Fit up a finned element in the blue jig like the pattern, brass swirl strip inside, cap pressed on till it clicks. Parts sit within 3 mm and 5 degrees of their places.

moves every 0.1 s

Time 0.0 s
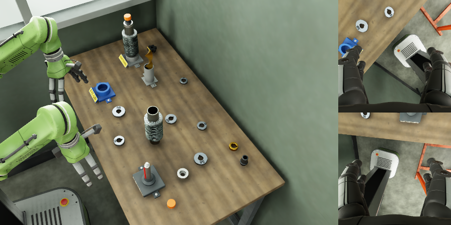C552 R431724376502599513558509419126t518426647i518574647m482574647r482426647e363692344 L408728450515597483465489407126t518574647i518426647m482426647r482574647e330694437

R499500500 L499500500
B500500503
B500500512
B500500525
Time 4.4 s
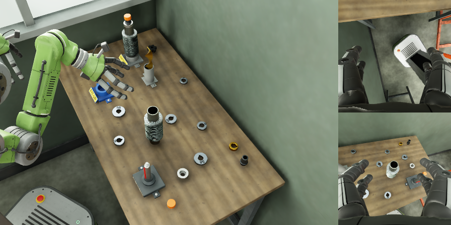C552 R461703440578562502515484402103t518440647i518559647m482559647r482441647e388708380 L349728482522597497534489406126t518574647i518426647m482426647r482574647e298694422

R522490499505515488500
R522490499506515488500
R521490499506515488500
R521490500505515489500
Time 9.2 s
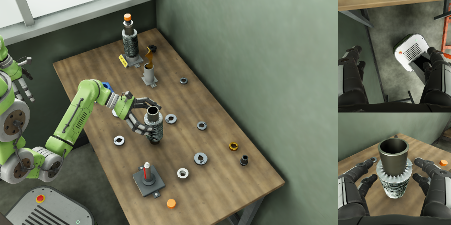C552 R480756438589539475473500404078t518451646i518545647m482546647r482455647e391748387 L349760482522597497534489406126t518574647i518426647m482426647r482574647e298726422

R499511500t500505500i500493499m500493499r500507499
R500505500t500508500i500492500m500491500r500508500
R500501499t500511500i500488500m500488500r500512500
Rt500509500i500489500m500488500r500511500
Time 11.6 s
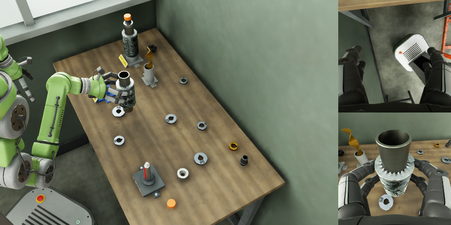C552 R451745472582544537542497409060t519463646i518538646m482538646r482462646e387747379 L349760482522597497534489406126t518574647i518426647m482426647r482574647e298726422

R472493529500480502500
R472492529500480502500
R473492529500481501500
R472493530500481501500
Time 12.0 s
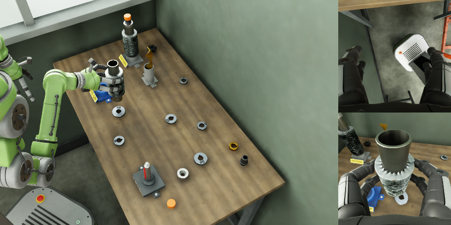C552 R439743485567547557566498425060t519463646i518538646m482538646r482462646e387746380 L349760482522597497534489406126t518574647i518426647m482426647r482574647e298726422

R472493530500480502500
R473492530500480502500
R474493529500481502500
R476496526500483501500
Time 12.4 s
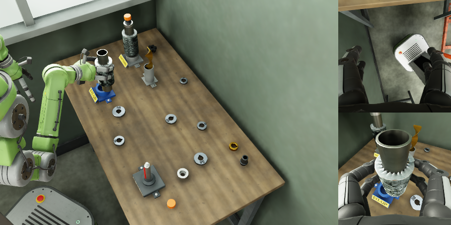C552 R428742499548549573584499446060t519462646i518538646m482538646r482462646e388746384 L349760482522597497534489406126t518574647i518426647m482426647r482574647e298726422

R480500521500485501500
R487503513500490501500
R493506507500494501500
R496506502
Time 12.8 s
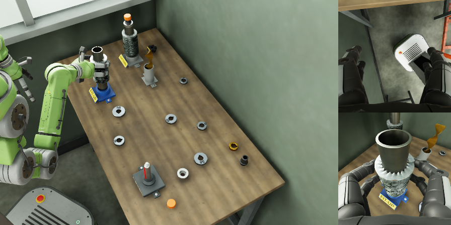C552 R423746505537550578590499457060t519463646i518538646m482538646r482462646e388746386 L349760482522597497534489406126t518574647i518426647m482426647r482574647e298726422

R498503499
R499500498
hold
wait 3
R499496498
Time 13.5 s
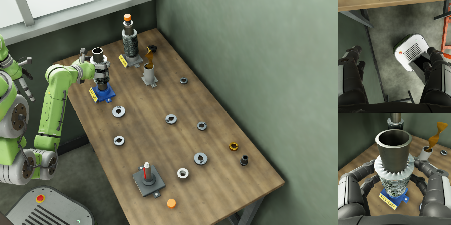C552 R423747505537550578590500457060t519463646i518538646m482538646r482462646e388746386 L349760482522597497534489406126t518574647i518426647m482426647r482574647e298726422

hold
hold
hold
R499498498
R498500499
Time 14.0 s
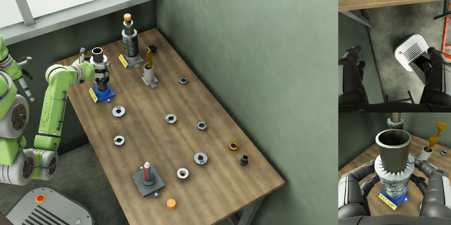C552 R423747504537550578590500457060t519463646i518538646m482538646r482462646e388746386 L349760482522597497534489406126t518574647i518426647m482426647r482574647e298726422

R497502500499500500500
R497502500
R498500501
R500499502
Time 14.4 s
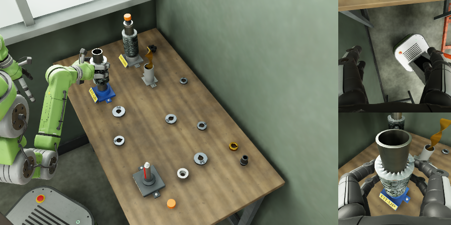C552 R422749505537551578590499457060t519463646i518538646m482538646r482462646e388746386 L349760482522597497534489406126t518574647i518426647m482426647r482574647e298726422

R500498501501500500500
R499499497503500499500
R497499494504500498500
R496499492505500498500
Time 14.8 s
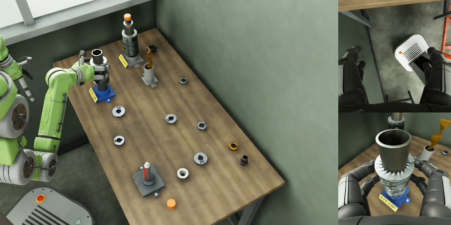C552 R422749505538547579590500457060t518463646i518538646m482538646r482462646e388747384 L349760482522597497534489406126t518574647i518426647m482426647r482574647e298726422

R497498493505500497500
R497499494504500498500
R497498495503500499500
R498501496502500499500
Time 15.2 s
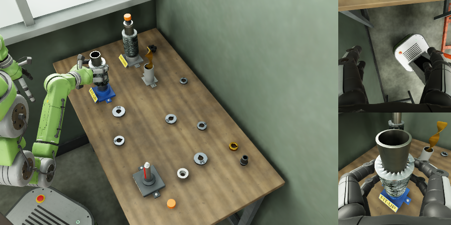C552 R421750503539542582590500457060t519463646i518538646m482538646r482462646e387748380 L349760482522597497534489406126t518574647i518426647m482426647r482574647e298726422

R499502497
R499503498
R499502498
R499503498
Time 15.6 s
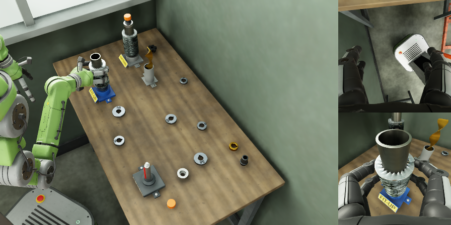C552 R421752503539542582590499457060t519463646i518538646m482538646r482462646e387748378 L349760482522597497534489406126t518574647i518426647m482426647r482574647e298726422

R499503498
R499504498
R499503498
R499502498
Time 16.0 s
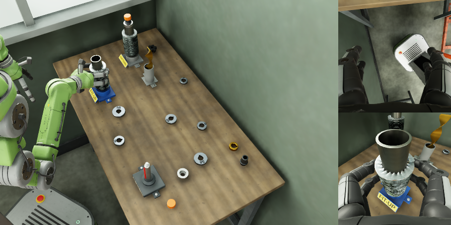C552 R421755503539542582590499457060t519463646i518538646m482538646r482462646e387749378 L349760482522597497534489406126t518574647i518426647m482426647r482574647e298726422

R499501498
hold
hold
R499501499t500521495i500467491m500467492r500532492
Rt500502500i500497500m500497500r500503500
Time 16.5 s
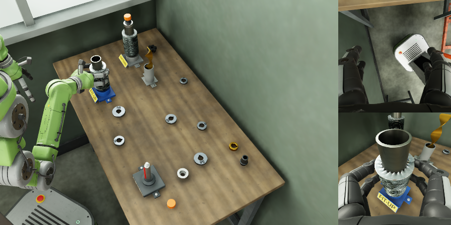C552 R421755503539541582590499457061t519462646i518539647m482539646r482461646e387749377 L349760482522597497534489406126t518574647i518426647m482426647r482574647e298726422

Rt500499500i500501500m500501500r500499500
Rt500499500i500501500m500501500r500499500
Rt500498500i500501500m500501500r500499500
R499501498t500498500i500501500m500501500r500498500
Rt500492500i500506500m500507500r500492500
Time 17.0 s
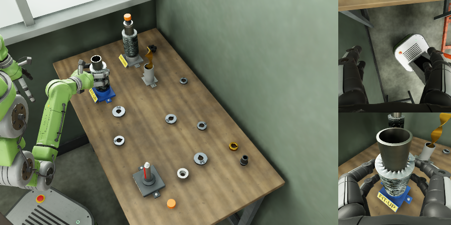C552 R421756503539542582590499457068t519459647i518542647m482542647r482459646e387749377 L349760482522597497534489406126t518574647i518426647m482426647r482574647e298726422

Rt500489500i500512500m500512500r500489500
Ri500510500m500509500
Ri500505500r500495500
hold
hold
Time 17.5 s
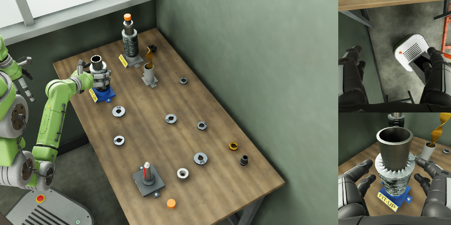C552 R421756503539542582590499457088t519449647i518552647m482552647r482449647e387749377 L349760482522597497534489406126t518574647i518426647m482426647r482574647e298726422

R500496499
R500491499
R500481499
R500468500
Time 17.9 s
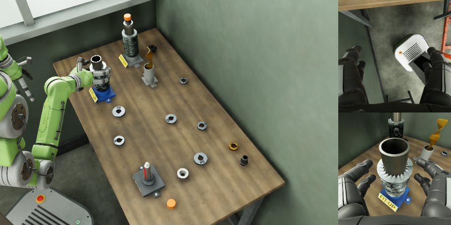C552 R421750503539542582590499457088t519449647i518552647m482552647r482449647e387748378 L349760482522597497534489406126t518574647i518426647m482426647r482574647e298726422

R501458500
R503450501
R509452503499502500500
R520461507499504501500
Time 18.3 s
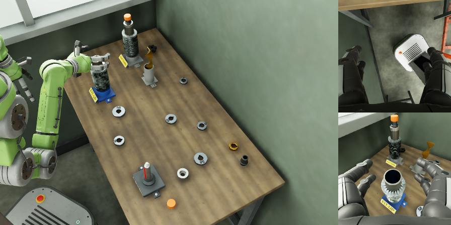C552 R423733503540542581590499456088t519449647i518552647m482552647r482449647e388745386 L349760482522597497534489406126t518574647i518426647m482426647r482574647e298726422

R532474511499506501500t500508500i500495500m500495500r500505500
R543487515498508501500t500514500i500490500m500489500r500510500
R550495518498509502500t500513500i500488500m500488500r500512500
R552500518498510502500t500507500i500488500m500488500r500512500
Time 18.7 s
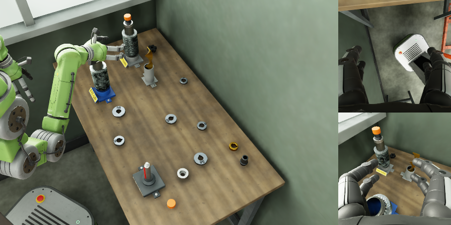C552 R440726510547545576585500447068t519460647i518544647m482543647r482457647e393741401 L349760482522597497534489406126t518574647i518426647m482426647r482574647e298726422

R553502518498511501500i500495500m500495500r500505500
R553503518498511501500t500502500i500495500m500495500r500504500
R550502517498510501500t500509498i500488498m500488498r500512498
R546502516499509501500t500501500i500498500m500498500r500502500
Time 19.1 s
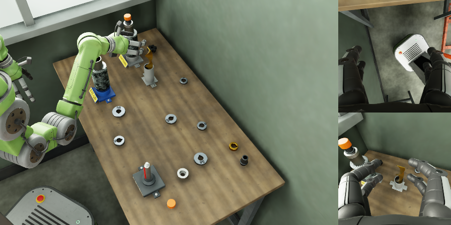C552 R465727519558549565575500434049t519467646i518532646m482532646r482468646e402735414 L349760482522597497534489406126t518574647i518426647m482426647r482574647e298726422

R537502512499507501500t500499500
R524501508499505501500
R513501504i500502500
hold
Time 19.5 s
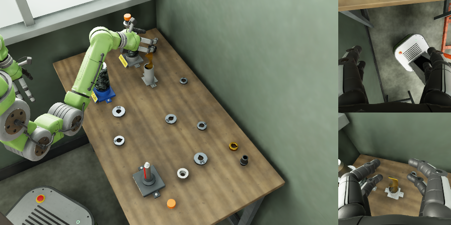C552 R474728522561551561571500430056t519464646i518536647m482535647r482465647e407731421 L349760482522597497534489406126t518574647i518426647m482426647r482574647e298726422

hold
hold
hold
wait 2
R500500500
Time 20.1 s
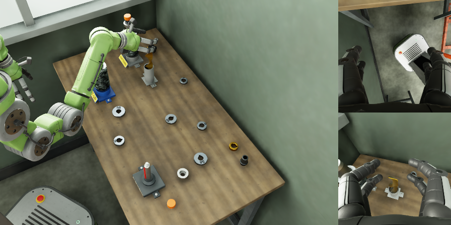C552 R474728522561550561571500430056t519464646i518536647m482535647r482465647e407731421 L349760482522597497534489406126t518574647i518426647m482426647r482574647e298726422

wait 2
R499499499
hold
Rt500502500i500498500m500498500r500502500
R500503502t500505500i500495500m500495500r500505500
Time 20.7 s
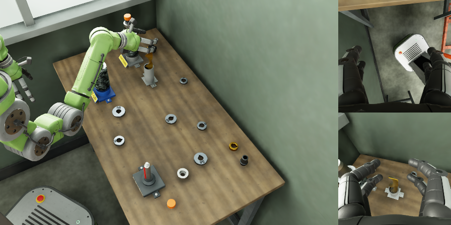C552 R474729522561550561571500430055t519464646i518536647m482535647r482465647e407731421 L349760482522597497534489406126t518574647i518426647m482426647r482574647e298726422

R501507505500501500500
R502513506t500502500
R501517505t500513497i500480495m500480495r500520495
R500518503t500503500i500495499m500495499r500505499
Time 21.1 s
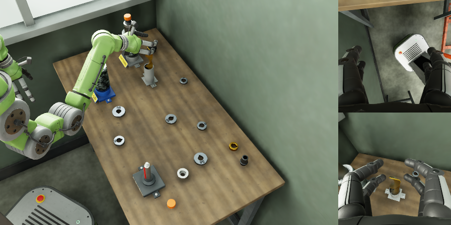C552 R475735525561551561570500429033t519474645i518523645m482523645r482477645e407731422 L349760482522597497534489406126t518574647i518426647m482426647r482574647e298726422

R500514501501500499500t500512498i500484496m500484496r500516496
R500510499t500499501i500502502m500502502r500498502
R499507498t500502501i500499502m500499502r500501502
R499503499t500501502i500501503m500500503r500494503
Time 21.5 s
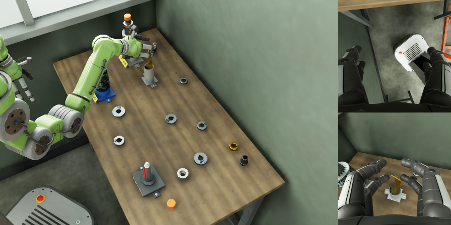C552 R475739525562550561570500429028t519477646i518521646m482520646r482480646e406733421 L349760482522597497534489406126t518574647i518426647m482426647r482574647e298726422

Ri500497501r500496501
Rt500504500i500496500m500495500
Rt500505500i500495500m500494500
Rt500505500i500495500m500494500
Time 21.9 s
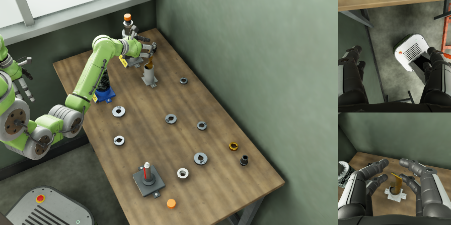C552 R475739525562550561570500429020t519481647i518517646m482516647r482476647e406733421 L349760482522597497534489406126t518574647i518426647m482426647r482574647e298726422

Rt500505500i500495500m500495500
Rt500505500i500495500m500494500
Rt500505500i500495500m500494500
Rt500505500i500495500m500494500
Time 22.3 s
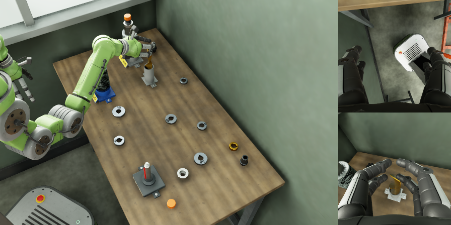C552 R475739525562550561570500429008t519487647i518511647m482510647r482476647e406733421 L349760482522597497534489406126t518574647i518426647m482426647r482574647e298726422

Rt500505500i500495500m500494500
Rt500505500i500495500
Rt500505500i500496500
Rt500508496i500488494m500487493r500513496
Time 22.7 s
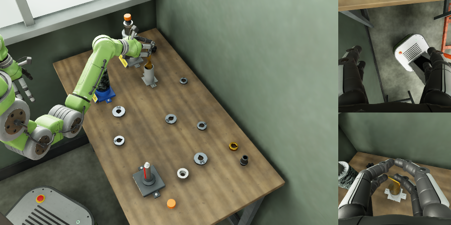C552 R475739525562550561570500429000t519493647i518507647m482504647r482476647e406733421 L349760482522597497534489406126t518574647i518426647m482426647r482574647e298726422

Rt500521488i500470481m500471481r500532486
Rt500517490i500474485m500475485r500527489
Rt500509496i500485493m500489495r500513496
Rt500501499i500496498m500499501r500502500
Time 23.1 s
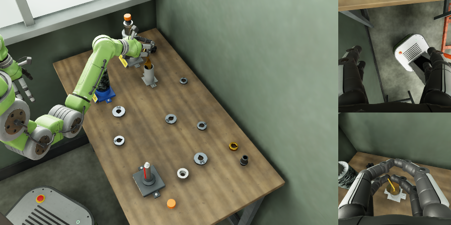C552 R475739525562550561570500429000t519494646i518505646m482498644r482482646e406733421 L349760482522597497534489406126t518574647i518426647m482426647r482574647e298726422

Rt500500499i500497499m500500501r500502500
R500500499t500496499i500502499m500505501r500501500
Rt500488500i500513501m500516502r500497500
Rt500482501i500520501m500524502r500495501
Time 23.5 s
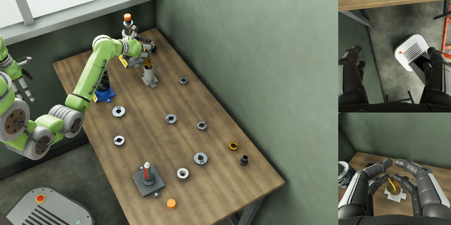C552 R475739525562550561570500429010t519486646i518511646m482507646r482480646e406733421 L349760482522597497534489406126t518574647i518426647m482426647r482574647e298726422

Rt500484501i500519501m500522501r500494501
Rt500491500m500514500r500496500
Ri500505500
Ri500501500m500502500
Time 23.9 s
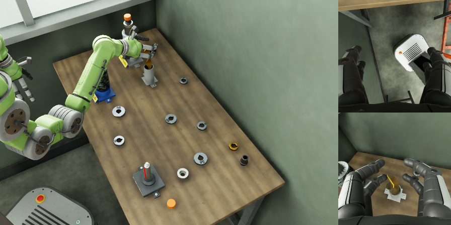C552 R475739525562550561570500429036t519474646i518526647m482525647r482475646e406733421 L349760482522597497534489406126t518574647i518426647m482426647r482574647e298726422

Rt500501500
hold
Ri500499500
R498499499
R497499498500500501500
R496499497
R495499497
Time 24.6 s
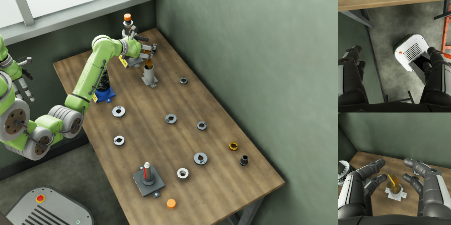C552 R474740525561550561570500429035t519475646i518525647m482525647r482475646e406734420 L349760482522597497534489406126t518574647i518426647m482426647r482574647e298726422

R493499497
R493498497
R494499497
R495500497
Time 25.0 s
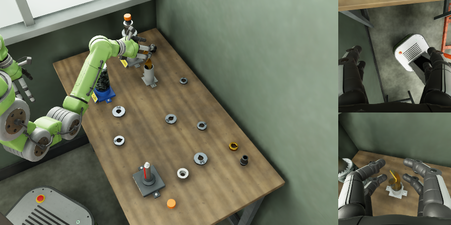C552 R472739524561550561570500429035t519475646i518525647m482525647r482475646e405734419 L349760482522597497534489406126t518574647i518426647m482426647r482574647e298726422

hold
hold
R499499499
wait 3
R501499501
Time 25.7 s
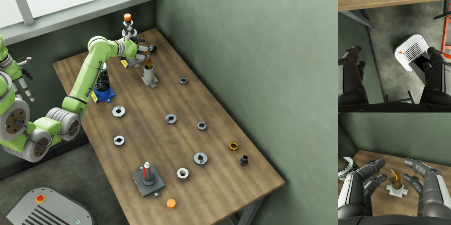C552 R471740523561550561570500429035t519475646i518525647m482525647r482475646e404735419 L349760482522597497534489406126t518574647i518426647m482426647r482574647e298726422

R502499503t500502500i500496500m500497500r500502500
R502499503500500499500t500504500i500494500m500495500r500505500
R502499502t500504500m500495500
Rt500504500i500494500m500495500r500505500
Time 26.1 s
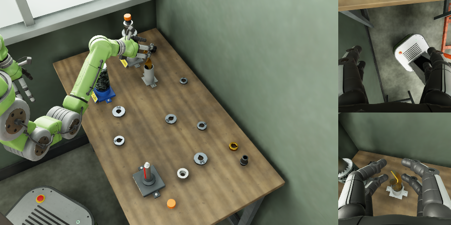C552 R472740525562550561570500429027t519478646i518521647m482521647r482478646e405734420 L349760482522597497534489406126t518574647i518426647m482426647r482574647e298726422

Rt500504500i500494500m500495500r500505500
Rt500504500i500494500m500495500
Rt500504500i500494500m500495500r500505500
Rt500504500i500494499m500495500r500505500
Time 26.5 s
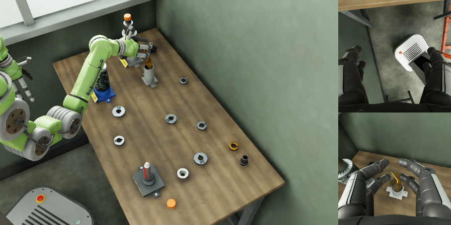C552 R472739525562550561570500429016t519483646i518514647m482516647r482483646e405734420 L349760482522597497534489406126t518574647i518426647m482426647r482574647e298726422

Rt500504500i500494499m500495500
Rt500504500i500494500m500495500r500505500
Rt500504500m500495500r500505500
Rt500504500i500495500m500495500r500505500
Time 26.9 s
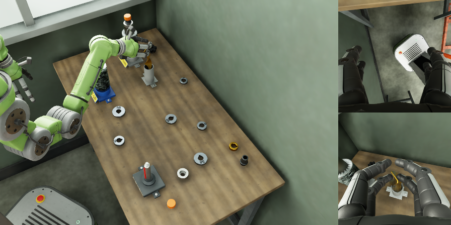C552 R472739525562550561570500429004t519488646i518508647m482511647r482489647e405734420 L349760482522597497534489406126t518574647i518426647m482426647r482574647e298726422

Rt500504500m500497500r500502500
Rt500504501m500499500r500500499
Rt500504500m500500499r500500499
Rt500505500
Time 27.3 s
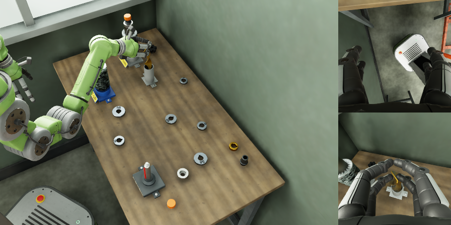C552 R472739525562550561570500429000t519492647i518506647m482510647r482489647e405734420 L349760482522597497534489406126t518574647i518426647m482426647r482574647e298726422

Rt500508496i500487494m500485494r500514495
Rt500503498i500494497m500492497r500507498
R500497499i500494497
R501494499m500494498
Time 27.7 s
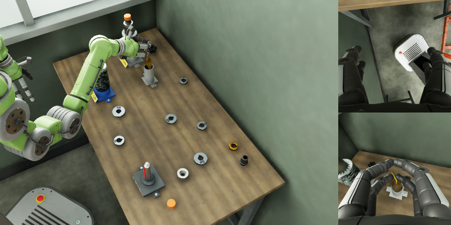C552 R472739525562550561570500429000t519492647i518505646m482508647r482490647e405734420 L349760482522597497534489406126t518574647i518426647m482426647r482574647e298726422

R502486499
R502479498
R501471498
R501464498t500502499
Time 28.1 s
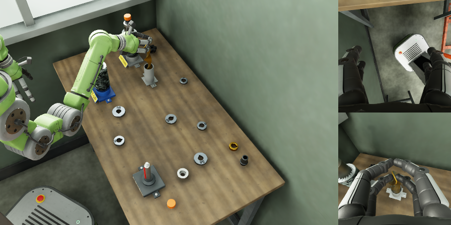C552 R473733525562550561570500429000t519492647i518505646m482508647r482490647e406731422 L349760482522597497534489406126t518574647i518426647m482426647r482574647e298726422

R500457497500499500500
R497454496i500496498
R491453495500498500500
R484456493500497500500
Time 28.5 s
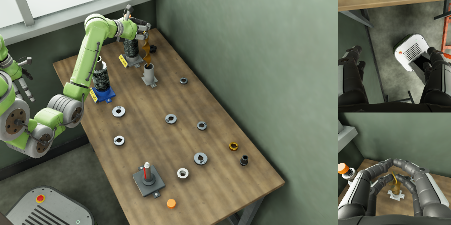C552 R472713524561550562572500430000t519492647i518505646m482508647r482490647e408724426 L349760482522597497534489406126t518574647i518426647m482426647r482574647e298726422

R477460490500496500500
R470464488500494501500
R463468485500493501500
R459471483500492500500
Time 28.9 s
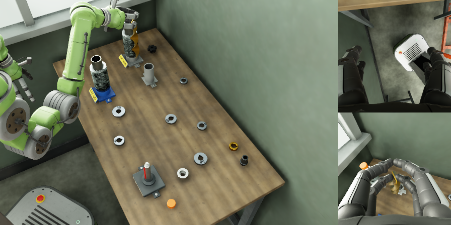C552 R462699520556550566576500435000t519492647i518505646m482508647r482490647e405720426 L349760482522597497534489406126t518574647i518426647m482426647r482574647e298726422

R456475483500491500500e488499496
R454476482500491500500
R454479482500491500500
R456482482499492500500
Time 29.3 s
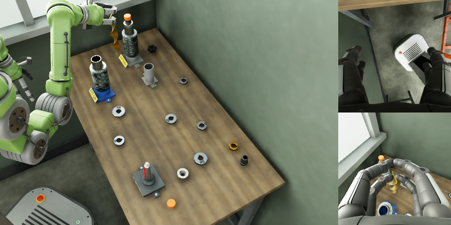C552 R443689513548549573584500445000t519492647i518505646m482508647r482490647e400720423 L349760482522597497534489406126t518574647i518426647m482426647r482574647e298726422

R461487484499493501500
R466492487500493501500
R473497489500494500500
R480500491500496500500
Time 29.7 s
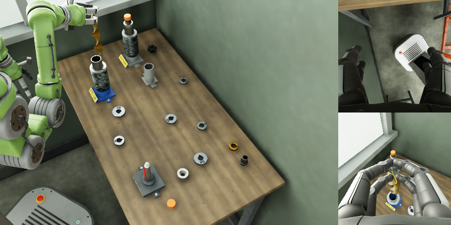C552 R426684506539549578589500455000t519492647i518505646m482508647r482490647e395720420 L349760482522597497534489406126t518574647i518426647m482426647r482574647e298726422

R486503494
R492505497499498500500
R497504498
R499503498
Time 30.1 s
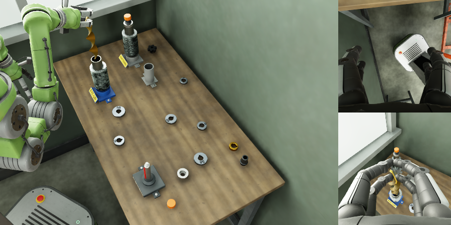C552 R422685505537550578591500458000t519492647i518505646m482508647r482490647e393721418 L349760482522597497534489406126t518574647i518426647m482426647r482574647e298726422

hold
hold
hold
Rt500502499
